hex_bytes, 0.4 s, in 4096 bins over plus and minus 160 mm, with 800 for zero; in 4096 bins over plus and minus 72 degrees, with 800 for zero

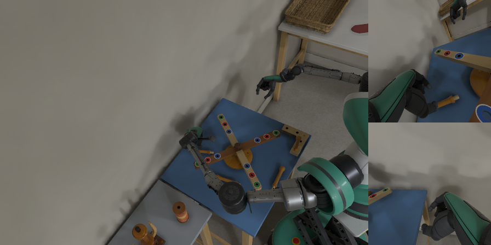R 228 1306 1106, -46 76 -46, -70 1 71, 21, tips 15 22 124, 15 73 126, 6 43 74, -10 40 66, -21 39 59. L -109 1309 840, 8 100 3, -9 4 -100, 20, tips 15 -22 124, 15 -71 125, 7 -43 74, -10 -40 66, -22 -39 60. Base. Camera 1401, -12 80 59, 99 15 0

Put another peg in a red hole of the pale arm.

800800800800800800C988008008008008008008008008008008008008008008007728379717D67C587BCAE800800800800800800800800800800800800800800800800800800
